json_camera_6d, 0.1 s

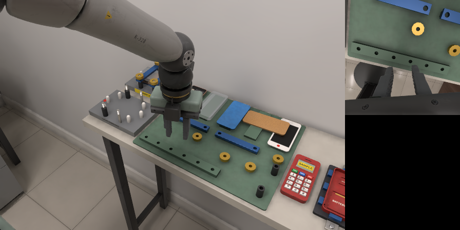R 12 43 713, 3 75 66, 97 14 -21, 32. Base. Camera 1439, -4 -75 -66
{"arm": {"position": [0.012, 0.043, 0.713], "rotation": [0.254, -0.643, 0.722, 0.967, 0.145, -0.211], "gripper": 0.032}, "base": [0.000, 0.000, 0.000]}

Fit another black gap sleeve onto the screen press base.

{"arm": {"position": [0.055, 0.065, 0.692], "rotation": [0.255, -0.643, 0.722, 0.966, 0.143, -0.213], "gripper": 0.032}, "base": [0.000, 0.000, 0.000]}
